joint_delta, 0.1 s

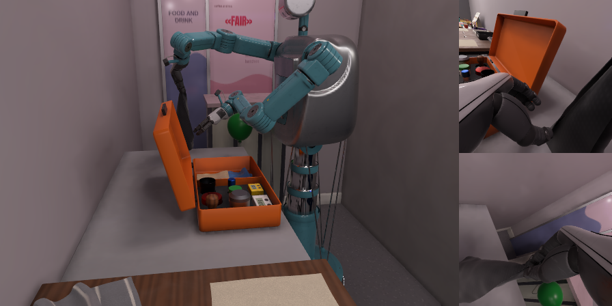R joints 107 -3 -104 51 82 -115 110, 541 -102 1138, -23 -9 -97, 37 -93 0, 0, tips 16 39 126, 21 51 126, 4 48 126. L joints 47 -6 -81 87 -18 -115 157, 476 -42 972, 74 -21 -64, -28 -96 0, 44, tips 15 -17 124, 21 -76 126, 4 -76 125. Torso joints 377. Base. Camera 543 1402 1340, -13 -94 -31, -99 14 0

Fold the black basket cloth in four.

Rt501515495i499491497m500495497 L500491505477499507505501t500500500i500500500m500500500
